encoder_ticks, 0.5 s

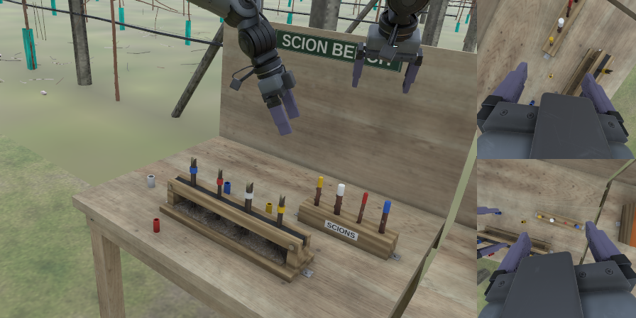R joints 72 39 -84 74 -55 -14 92, 655 -237 414, 38 18 -91, 42 -91 0, 94. L joints 58 2 -78 41 -47 -12 43, 607 -54 288, 21 -40 -89, -93 -35 -6, 94. Torso joints 785. Base. Camera -220 -513 627, 73 53 -43, 61 -79 6
2864,2497,1098,2889,1418,1888,3096,94,2713,2066,1155,2511,1511,1916,2536,94,785,0,0,2048

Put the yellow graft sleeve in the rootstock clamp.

2863,2497,1097,2888,1418,1888,3095,94,2746,2076,1120,2473,1465,1994,2549,94,786,0,0,2048
